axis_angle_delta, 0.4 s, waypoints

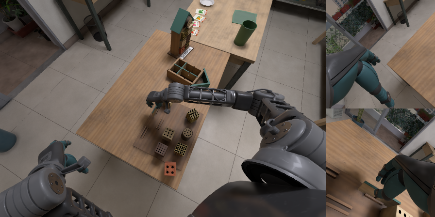R 476 -250 89, 1 1 -100, 94 33 1, 20, tips 15 30 124, 24 65 125, 7 65 125, -10 40 66. L 439 130 318, 0 0 -100, -100 0 0, 96, tips 15 12 123, 21 -106 124, 4 -106 125, -13 -107 122. Base. Camera 202 -43 794, 29 -30 -91, -71 -70 0

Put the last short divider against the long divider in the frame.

right position: 0.0 0.0 -2.8; rotation: -0.07 -0.24 -0.97 0.5; gripper: 2.0; thumb: 0.0 0.0 0.0; index: 0.0 0.0 0.0; middle: 0.0 0.1 0.0; ring: 0.0 0.0 -0.1
base: 0.0 0.0 0.0
